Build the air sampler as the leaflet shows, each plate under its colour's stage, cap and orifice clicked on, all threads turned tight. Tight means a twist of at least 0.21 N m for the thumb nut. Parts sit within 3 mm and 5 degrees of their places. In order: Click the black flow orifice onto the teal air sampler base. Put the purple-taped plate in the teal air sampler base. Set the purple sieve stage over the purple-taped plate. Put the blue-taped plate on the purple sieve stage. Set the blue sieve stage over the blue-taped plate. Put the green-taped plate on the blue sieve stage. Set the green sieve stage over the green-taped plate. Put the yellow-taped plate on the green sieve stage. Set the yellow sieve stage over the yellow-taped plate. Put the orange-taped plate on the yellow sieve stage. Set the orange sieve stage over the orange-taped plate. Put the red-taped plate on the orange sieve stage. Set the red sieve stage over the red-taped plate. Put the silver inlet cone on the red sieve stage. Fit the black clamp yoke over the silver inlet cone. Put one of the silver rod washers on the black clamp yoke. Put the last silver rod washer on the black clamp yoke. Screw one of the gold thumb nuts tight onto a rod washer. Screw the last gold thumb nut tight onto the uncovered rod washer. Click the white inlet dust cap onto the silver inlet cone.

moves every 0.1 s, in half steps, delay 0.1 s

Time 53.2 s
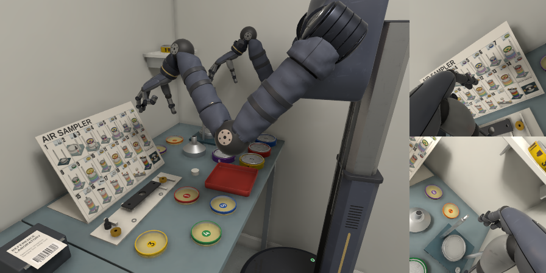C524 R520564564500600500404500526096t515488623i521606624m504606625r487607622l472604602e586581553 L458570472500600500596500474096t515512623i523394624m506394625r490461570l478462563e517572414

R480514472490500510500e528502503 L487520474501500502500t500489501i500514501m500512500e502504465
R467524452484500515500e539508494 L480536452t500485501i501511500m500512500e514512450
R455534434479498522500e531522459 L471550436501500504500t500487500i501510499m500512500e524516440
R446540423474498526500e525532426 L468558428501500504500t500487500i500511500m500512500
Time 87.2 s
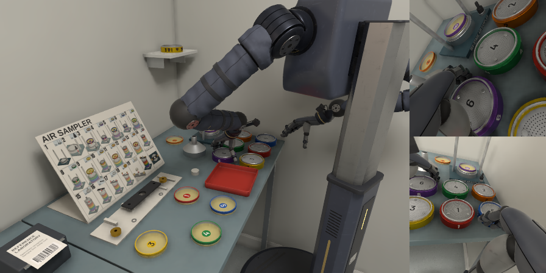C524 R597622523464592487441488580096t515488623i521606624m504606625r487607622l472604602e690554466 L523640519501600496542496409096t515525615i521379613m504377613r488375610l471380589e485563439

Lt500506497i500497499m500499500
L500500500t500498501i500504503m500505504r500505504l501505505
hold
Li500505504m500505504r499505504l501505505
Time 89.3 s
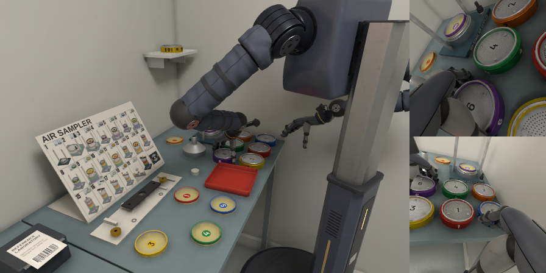C524 R597622523464592487441488580096t515488623i521606624m504606625r487607622l472604602e690554466 L523640519501600496542496409096t515508624i521382617m504379616r487385617l472399604e485563439

hold
Li500506503
Lt500493501i500505502
Lt500492502m500501501
Lt500491502i500506503
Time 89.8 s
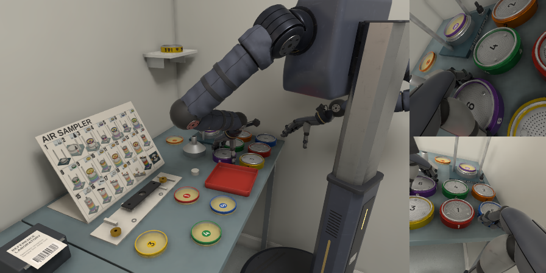C524 R597622523464592487441488580096t515488623i521606624m504606625r487607622l472604602e690554466 L523640519501600496542496409096t515505625i521386619m504382617r487386617l472391599e485563439

Lt500490502i500506503m500502501
Lt500488502i500508503
Lt500487502i499509503m500502501l500501500
hold
Lt500486502i499509504m500503501r500501501
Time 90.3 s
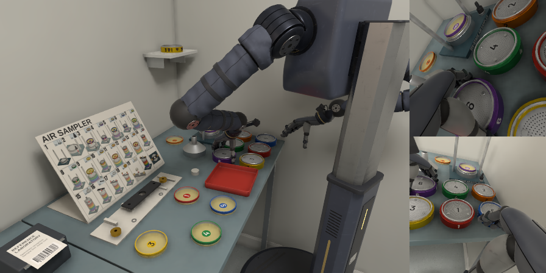C524 R597622523464592487441488580096t515488623i521606624m504606625r487607622l472604602e690554466 L523640519501600496542496409096t515503625i521386619m504383618r487386617l472392600e485563439

hold
Lt501484502i499511504r501503501
hold
Lt500482502i499512504m500504501r501504501l500500501
hold
Lt500480502i499513504m500504501r500503501l500501501
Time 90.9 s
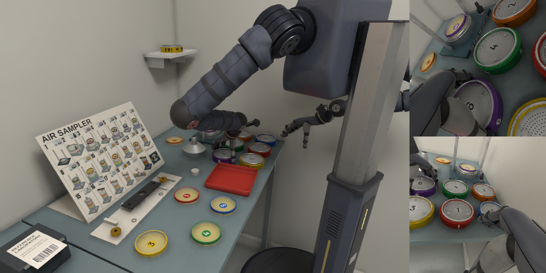C524 R597622523464592487441488580096t515488623i521606624m504606625r487607622l472604602e690554466 L523640519501600496542496409096t516502626i521387620m504384619r487387617l472392599e485563439

Lt500478502
hold
Lt500476502i499513505m500505501l500499499
Lt500475501i499514504
Lt500474502i499515505r501504501
Lt499473501i500516505m501506501l500501501
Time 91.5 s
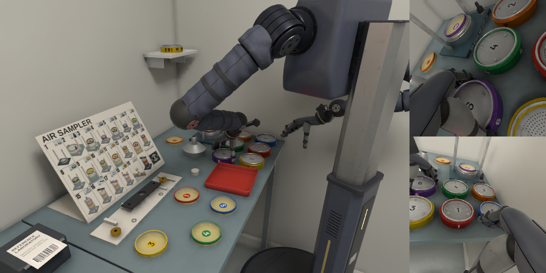C524 R597622523464592487441488580096t515488623i521606624m504606625r487607622l472604602e690554466 L523640519501600496542496409096t516500626i521388620m504384619r487386617l472392599e485563439

hold
Lt499471501i499516505m501507502
Lt499470501i499517505r501505502l500499499
Lt499469500m500508502l500499499
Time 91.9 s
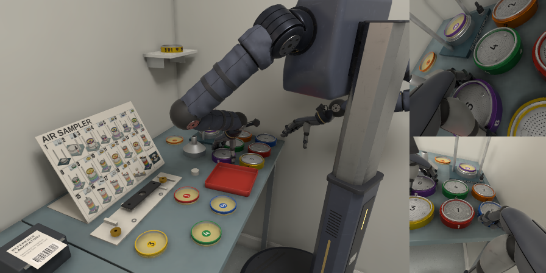C524 R597622523464592487441488580096t515488623i521606624m504606625r487607622l472604602e690554466 L523640519501600496542496409096t515500626i521387620m504384619r487386617l472393600e485563439

Lt500468500i499518505r501506502
Lt500467500l500501501
hold
hold
Lr501507502l500499499
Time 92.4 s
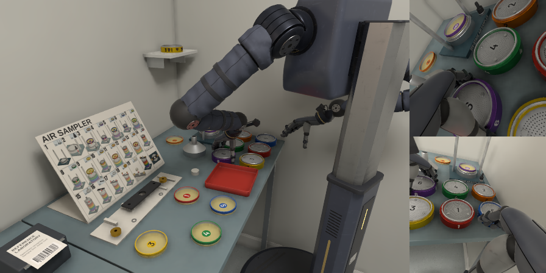C524 R597622523464592487441488580096t515488623i521606624m504606625r487607622l472604602e690554466 L523640519501600496542496409096t515500626i521388620m504384619r487386617l472393601e485563439

hold
hold
L500476500e490488503
L498448504e483478504
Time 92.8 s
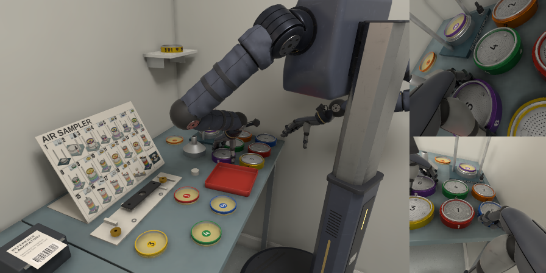C524 R597622523464592487441488580096t515488623i521606624m504606625r487607622l472604602e690554466 L523638519501600496542496409096t515500626i521388620m504384619r487386617l473394601e484563439

L495420517e478472510
L493402526500498500500e475470520
L490394539500494500500e478470533
L488398548500492500500e484470544
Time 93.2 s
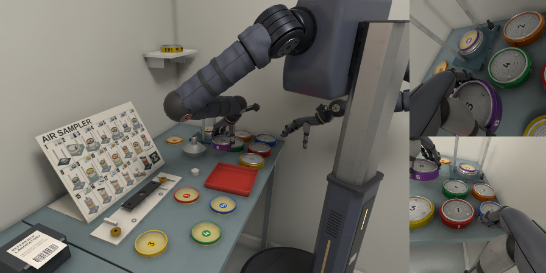C524 R597622523464592487441488580096t515488623i521606624m504606625r487607622l472604602e690554466 L522619524501600496544496410096t516500626i521388620m504384619r487386617l473394601e479556443

L487400551500494500500e486470550
L486400552500494500500e487468554
L486398552500494500500e488466556
L486398552500494500500e492464557
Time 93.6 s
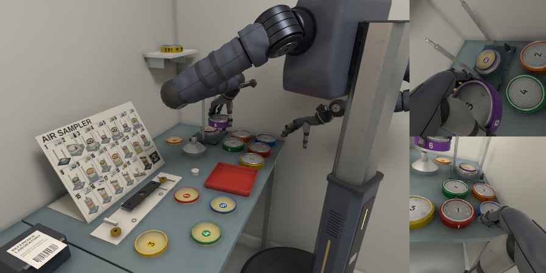C524 R597622523464592487441488580096t515488623i521606624m504606625r487607622l472604602e690554466 L519597536502600497548496413096t516500626i521388620m504384619r487386617l473394601e476549455

L486400552498494501500e496462559
L485402555500492500500e500460561
L483412565500492500500e503458564
L480428577500492500500
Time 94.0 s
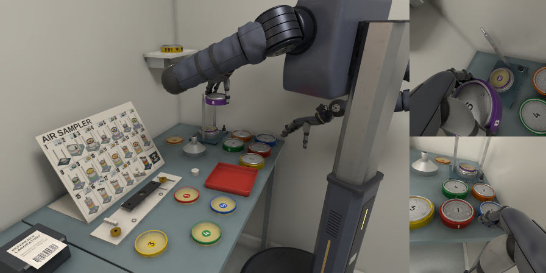C524 R597622523464592487441488580096t515488623i521606624m504606625r487607622l472604602e690554466 L516576548502600496553496415096t516500626i521388620m504384619r487386617l473394601e476541468

L477454593500490500500t499467500i498517505m501509502r502508503
L473482604501488502500
L471504608501486502500
L472518602501486502500
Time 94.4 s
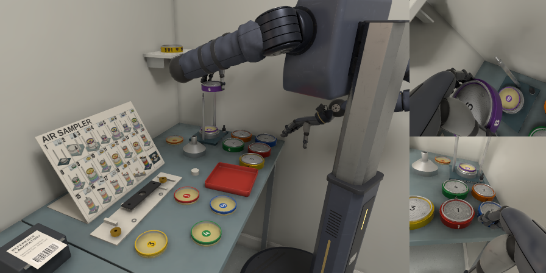C524 R597622523464592487441488580096t515488623i521606624m504606625r487607622l472604602e690554466 L510571570503600496560495420096t515500626i521388620m504384619r487386618l472394601e483537483

L479554573501490502500e535506541
L487588541e525524516
L494610515503498500500
L498614501i498516505r502509503
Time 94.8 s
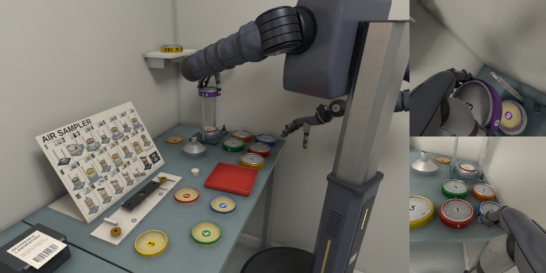C524 R597622523464592487441488580096t515488623i521606624m504606625r487607622l472604602e690554466 L507587581503600496564495423096t515500626i521388620m504385619r487386618l472394601e490541489

L500616497
L500616497
L500612497e527540496
L502604499e528532500
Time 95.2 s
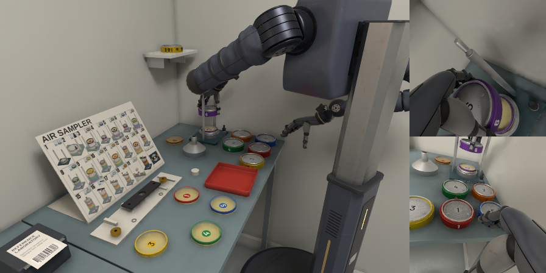C524 R597622523464592487441488580096t515488623i521606624m504606625r487607622l472604602e690554466 L507612581503600496564495423096t515500626i521387620m504385619r487387618l472394601e496551487

L500582497
L500558497
L500528500
hold
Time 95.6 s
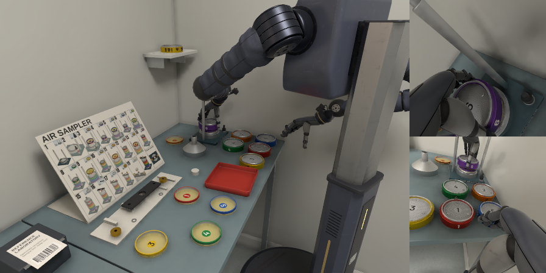C524 R597622523464592487441488580096t515488623i521606624m504606625r487607622l472604602e690554466 L507625581503600496564495423096t515500626i521387620m504385619r487387618l472394601e500556488

hold
hold
hold
L501510502498500504500
L503520503498500507500
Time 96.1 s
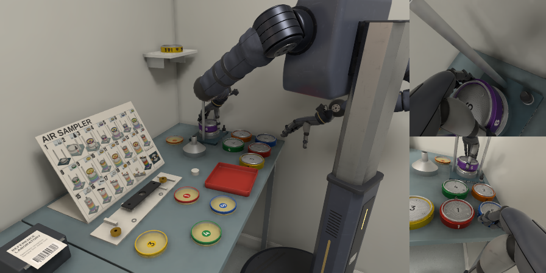C524 R597622523464592487441488580096t515488623i521606624m504606625r487607622l472604602e690554466 L507626581502600496564496423096t515500626i521387620m504385619r487387618l472393601e501556488

L504522505
L501516502500500503500t498467500i499516505r502510503
L500512500
L499512498t498475501i499512504m500507502r501508503l500499499
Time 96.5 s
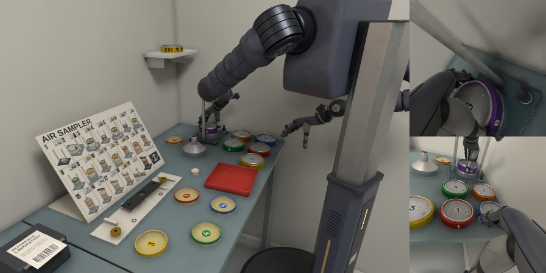C524 R597622523464592487441488580096t515488623i521606624m504606625r487607622l472604602e690554466 L508630582499600496564497423096t515500626i521388620m504385619r487387618l472393600e504557489

Lt499492501i499504501m500502500r500502501
L498502501t500500499i500499499m500499499r500499499
Lt500502499i500497498m500497498r500497498l499496497
Lt500502499i500496498m500496498r500496497l499494496
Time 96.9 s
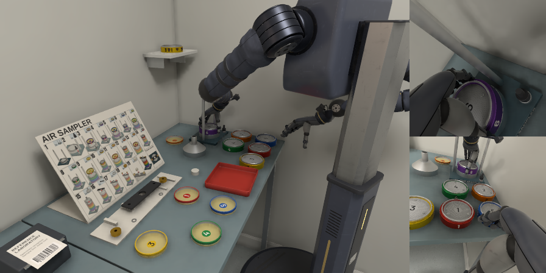C524 R597622523464592487441488580096t515488623i521606624m504606625r487607622l472604602e690554466 L508631582499600495564497423096t515503625i521386619m504383618r487386617l473395602e505557490

Lt500503498i500495497m500495496r500495497l499493495
Lt500517493i500490493m500489492r500491493l499485487
Lt502524489i500493495m500492495l499488489
Lt501521490m500497499l499492492
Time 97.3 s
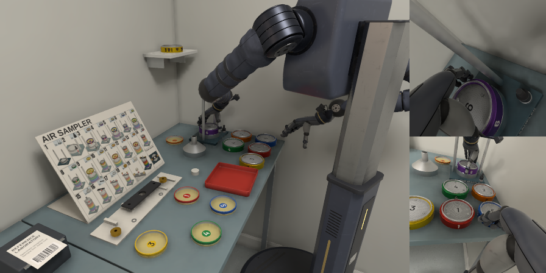C524 R597622523464592487441488580096t515488623i521606624m504606625r487607622l472604602e690554466 L508631582499600496564497423096t516518619i521377613m504373611r487377611l471381591e505557490

Lt498511493m500502502
L500496500t498504497m500503502r501500500
L500476500
L500450500
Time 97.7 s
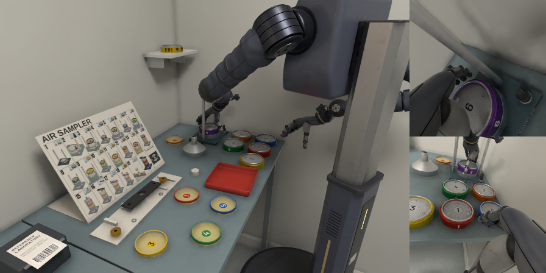C524 R597622523464592487441488580096t515488623i521606624m504606625r487607622l472604602e690554466 L508629582499600496564497423096t515530613i521376612m504376613r488375609l471380588e504557489

L499420498e463470496
L500400500e460460498
L499390498e462458500
L498390491e463460496
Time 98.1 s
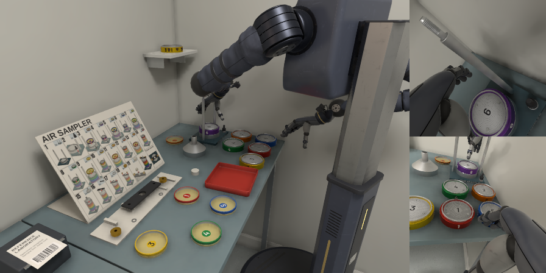C524 R597622523464592487441488580096t515488623i521606624m504606625r487607622l472604602e690554466 L508609581499600496564498423096t515530612i521376612m504376613r488375609l471379588e496550489

L493396472499502498500e455464479
L486406450499504498500e446468461
L478420428500504500500
L477432414500506500500
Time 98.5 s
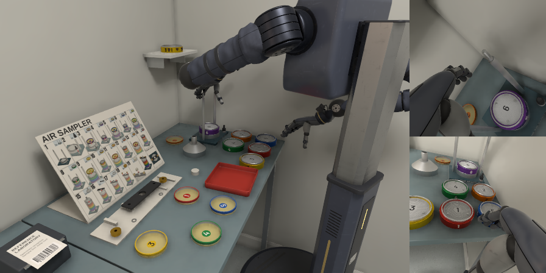C524 R597622523463592487441488580096t515488623i521606624m504606625r487607622l472604602e690554466 L505588572499600496563498422096t515530612i521376612m504376613r488375609l471379588e485543481

L475438408499506498500
L476444406499506498500
L478470402499508498500e456482410
L480502401499508498500e464490401
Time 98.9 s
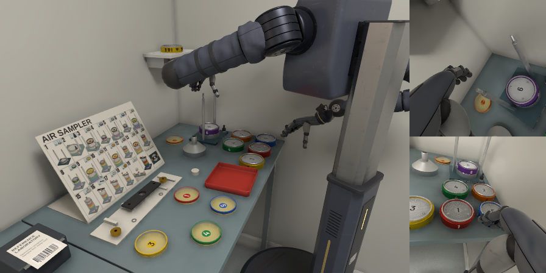C524 R597622523463592487441488580096t515488623i521606624m504606625r487607622l472604602e690554466 L500577551499600497558498419096t515530612i521376612m504376613r488375609l471379588e473539463

L483538406e478504402
L490562411500504500500
L494574415500506500500
L496576416500506500500
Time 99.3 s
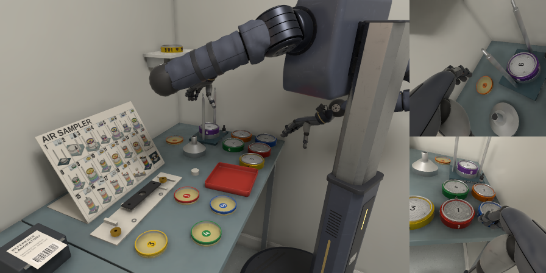C524 R597622523464592487441488580096t515488623i521606624m504606625r487607622l472604602e690554466 L497589532499600497555498417096t515530612i521376612m504376613r488375609l471379588e470541442

L498576414502506499500
L498574414502506499500
L498574414499506498500
L499574416499506498500
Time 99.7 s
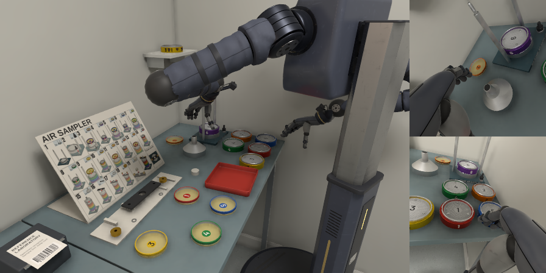C524 R597622522464592487441488580096t515488623i521606624m504606625r487607622l472604602e690554466 L496605513499600498551498414096t515530612i521376612m504376613r488375609l471379588e472541422

L504572415500506500500
L505566411500506500500e513478436
L509550403502506499500e511464434
L514532396502506499500
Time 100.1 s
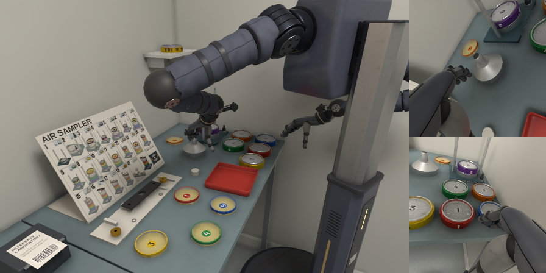C524 R597622523464592487441488580096t515488623i521606624m504606625r487607622l472604602e690554466 L497619493500600498547499412096t515530612i521376612m504376613r488375609l471379588e475536407

L520520391500506500500
L525516390500506500500
L529514392502508499500
L533512394502510499500
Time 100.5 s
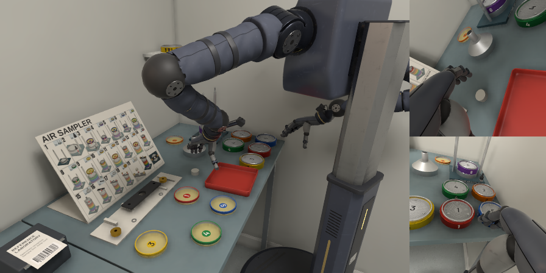C524 R597622522464592487441488580096t515488623i521606624m504606625r487607622l472604602e690554466 L502623470500600499542499409096t515530612i521376612m504376613r488375609l471379588e478525394

L534512396500508500500
L535512397500508500500
L535514400500508500500
L533512404502506499500
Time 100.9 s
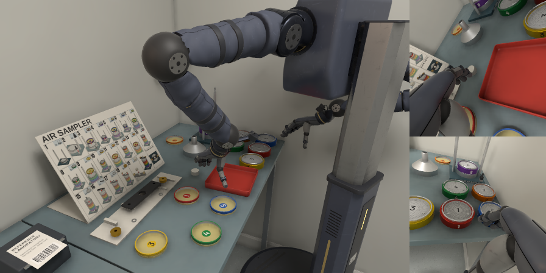C524 R597622523464592487441488580096t515488623i521606624m504606625r487607622l472604602e690554466 L509625447500600499537499407096t515530612i521376612m504376613r488375609l471379588e480516388

L527510425502504499500
L519506447500504500500
L510502474
hold
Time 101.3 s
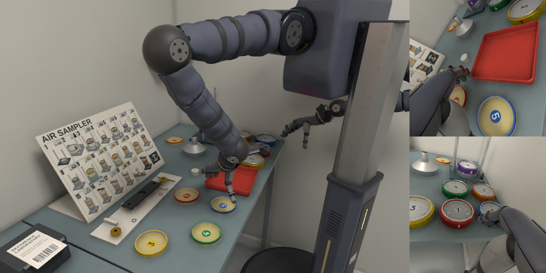C524 R597622522464592487441488580096t515488623i521606624m504606625r487607622l472604602e690554466 L514627434500600500534500406096t515530612i521376612m504376613r488375609l471379588e481514387

Lt500501500
L498500501
Ll500500501
Lt500498501i501502502m500501501r500501501
Lt500493505i502508507m501505505r499520506l500507507
Lt502488508i502514510m502511509r500564497l503538517
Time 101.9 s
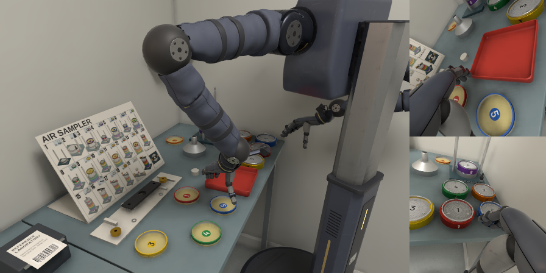C524 R597622523464592487441488580096t515488623i521606624m504606625r487607622l472604602e690554466 L514627434500600500534500406096t515528614i522378615m504377615r488381612l471381590e481514387

Lt501485509i502515509m502515510r502577471l507571502
Lt502488506i501511506m501513507r503557455l507571468
Lt499493503r502522461l504541458
Ll502510471
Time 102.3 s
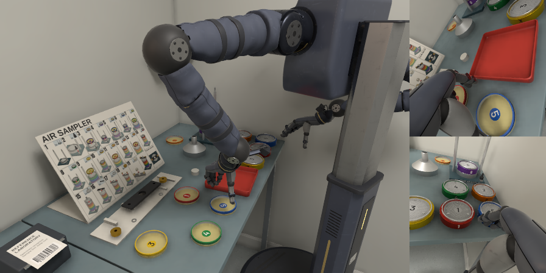C524 R597622523464592487441488580096t515488623i521606624m504606625r487607622l472604602e690554466 L514627434500600500534500406096t516513623i524394624m506393625r490459573l478462572e481514387

Ll501500488
L500504500t499498500i500501500m500501500r500500498
L500520500i500499500m500502500l501500498
L500538500l500500499
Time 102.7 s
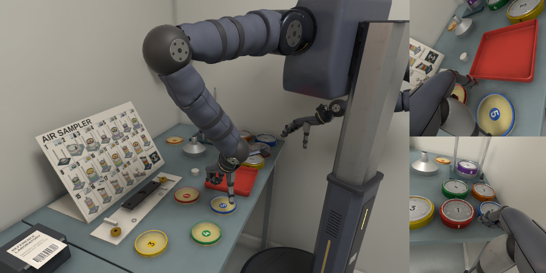C524 R597622523464592487441488580096t515488623i521606624m504606625r487607622l472604602e690554466 L513629434500600500534500406096t515512623i523399626m506394625r490460567l479461560e481516387

L500544500t500499501
L500540500
L500534500
L500528500500502500500
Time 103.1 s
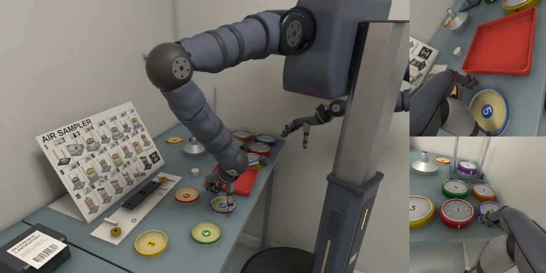C524 R597622523464592487441488580096t515488623i521606624m504606625r487607622l472604602e690554466 L513637434500600500534500406096t515510623i523397625m506395625r490460567l478461560e482524388

L500518500
L500506500500500500500
hold
Lt500494501i500503500m500505500
Lt500493501i500504500
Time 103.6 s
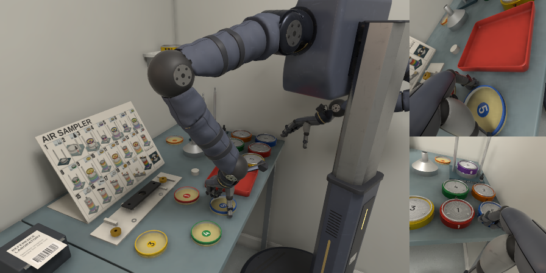C524 R597622523464592487441488580096t515488623i521606624m504606625r487607622l472604602e690554466 L513640434500600500534500406096t515511623i523397625m506396625r490460567l478461560e482525388

Li500503500m500506500
Lt500498500i501498499m500505500
Lt500502500i501493498m500505500
Lm500505500
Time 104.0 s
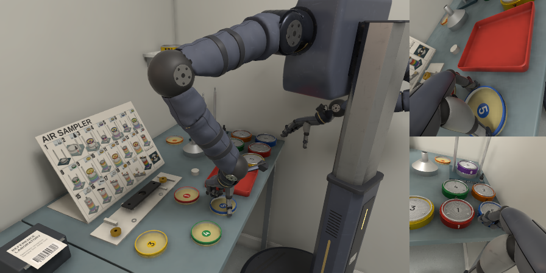C524 R597622523464592487441488580096t515488623i521606624m504606625r487607622l472604602e690554466 L513640434500600500534500406088t515506624i523403627m506403625r490460567l478461560e482525388

Lm500505500
Li500497499m500505500
Lm501500500
Lt500494501i500501500m500501500r500500499l501499499
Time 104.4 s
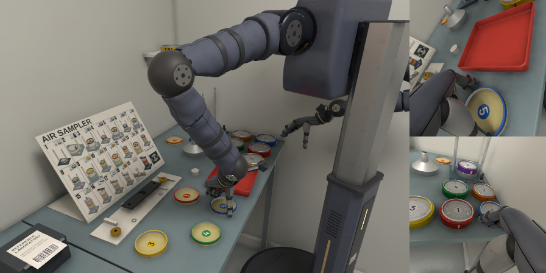C524 R597622523464592487441488580096t515488623i521606624m504606625r487607622l472604602e690554466 L513640434500600500534500406091t515508624i524397625m506408625r490460567l478461560e482525388

Lt500489503i500504501m500504500r500500497l501500497
Lt500487503i500504501m500507500l501500497
Li500501500r500500497l501500497
Li499500500m500509500r500500497l501499497
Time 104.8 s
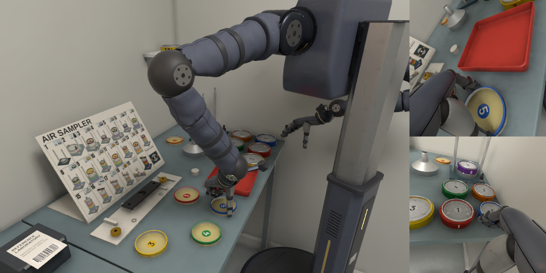C524 R597622523464592487441488580096t515488623i521606624m504606625r487607622l472604602e690554466 L513639434500600500534500406085t515505625i524404627m506407625r490460564l479461557e482525388

Lr500500497
Li500499500r500500497l500500498
Lr500499497l500500498
L500498500
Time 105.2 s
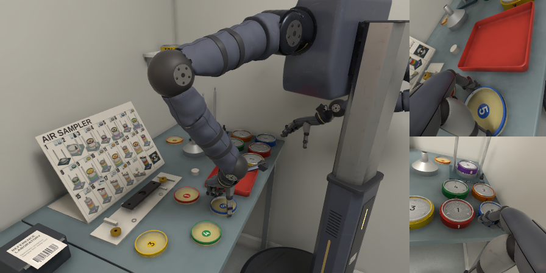C524 R597622523464592487441488580096t515488623i521606624m504606625r487607622l472604602e690554466 L513639434500600500534500406084t515505625i523404627m506407625r490460560l479460554e482525388

L500478503m500508500r500499497l500499498
L498454510
L486444534500498500500
L476446563500494500500r500499499l500499499
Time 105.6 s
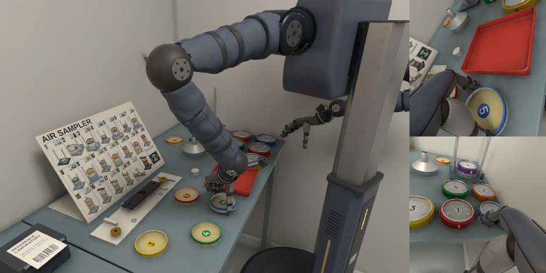C524 R597622522464592487441488580096t515488623i521606624m504606625r487607622l472604602e690554466 L513633436500600500534500406084t515504625i523403627m506407626r490459557l478460552e481519388

L466460586500492500500
L464478598500492500500
L462486603500492500500r500499499
L462488603500490500500
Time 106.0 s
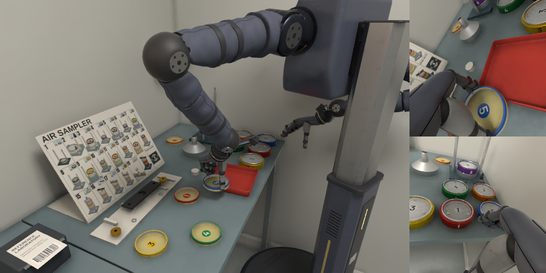C524 R597622523464592487441488580096t515488623i521606624m504606625r487607622l472604602e690554466 L506626455500600500539500408084t515504625i523403627m506407626r490458557l478459551e480520390

L463488601500490500500e487542531
L466488602500490500500e484546544
L469486605501490502500e483550552
L474486605500490500500t499491501r499499500
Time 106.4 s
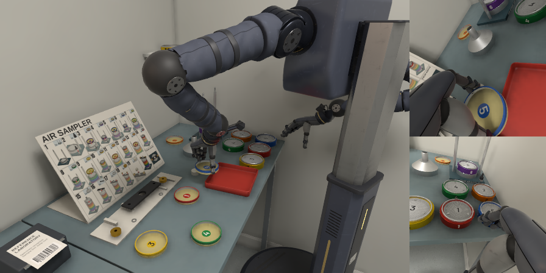C524 R597622522464592487441488580096t515488623i521606624m504606625r487607622l472604602e690554466 L498623478500600500546500411084t515504625i523403627m506407626r490458556l478459551e477530399

L480476603500492500500
L483464601500492500500
L487448592500492500500
L492434583501494502500
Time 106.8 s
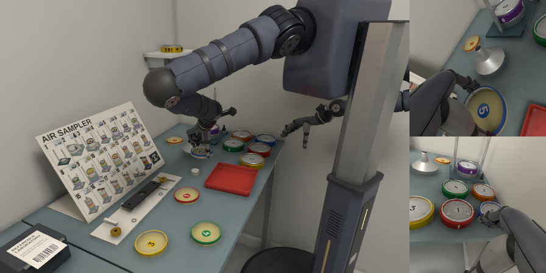C524 R597622523464592487441488580096t515488623i521606624m504606625r487607622l472604602e690554466 L494617500501600500551499414084t515504625i523403627m506407626r490457556l478459551e474539412

L497424579501494502500
L500424580500492500500e484504572
L500424580500492500500
L500424580500492500500
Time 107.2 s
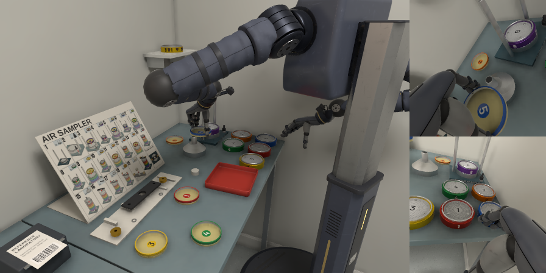C524 R597622522464592487441488580096t515488623i521606624m504606625r487607622l472604602e690554466 L494601517500600500556500417084t515504625i523403627m506407626r489457556l478459551e471540427

L500426580500492500500
L500424580500492500500
L503424580501494502500
L505426580501494502500e501480591
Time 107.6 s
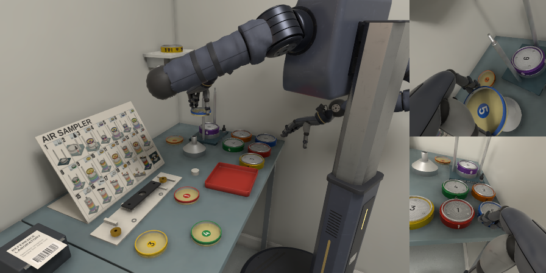C524 R597622523464592487441488580096t515488623i521606624m504606625r487607622l472604602e690554466 L494584535500600500561500420084t515504625i523403627m506407626r489457556l478459551e470540446

L508432583500494500500
L510438589500494500500
L516456597500492500500
L521476603501490502500
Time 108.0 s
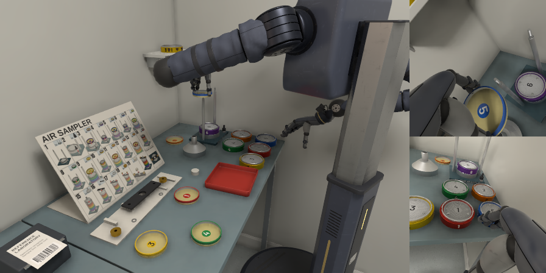C524 R597622523464592487441488580096t515488623i521606624m504606625r487607622l472604602e690554466 L496570554500600500564500423084t515504625i523403627m506407626r489457556l478459551e474535467

L525494605501490502500
L526510602501492502500
L521542583500494500500e548506566
L516574559501496502500t498491501i500501500m501510499e542520543
